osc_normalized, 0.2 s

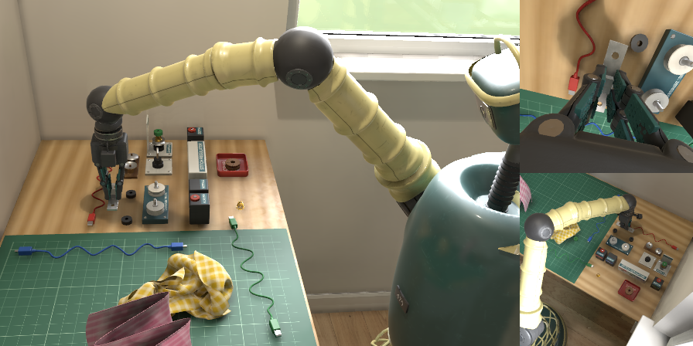R 815 -398 72, 0 0 -100, -100 7 0, 13. Base. Camera 728 769 877, -20 -82 -54, -98 19 7

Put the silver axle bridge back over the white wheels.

[-0.170, -0.019, 0.119, 0.000, 0.000, 0.000, 0.88, 0.000, 0.000, 0.000]
